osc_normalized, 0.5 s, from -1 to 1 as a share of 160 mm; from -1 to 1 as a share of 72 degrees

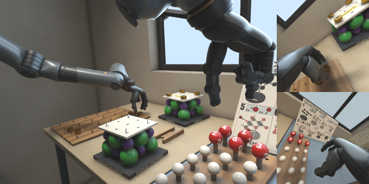R 502 -400 244, 0 0 -100, 92 -40 0, 40, tips 17 8 124, 27 84 125, 6 44 75, -13 40 67. L 732 209 46, 0 -1 -100, -99 -16 0, 38, tips 17 -19 124, 26 -74 125, 6 -74 125, -13 -40 67. Base. Camera 174 -570 329, 57 80 -20, 80 -59 -8

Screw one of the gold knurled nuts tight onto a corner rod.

[0.000, 0.000, 0.000, 0.000, 0.000, 0.000, 0.18, 0.000, 0.000, 0.000, 0.000, 0.000, 0.000, 0.000, 0.000, 0.000, 0.000, 0.000, 0.000, 0.000, -0.009, -0.067, 0.000, 0.000, 0.000, 0.21, 0.000, 0.000, 0.000, 0.000, 0.000, 0.000, 0.000, 0.000, 0.000, 0.000, 0.000, 0.000, 0.000, 0.000, 0.000]
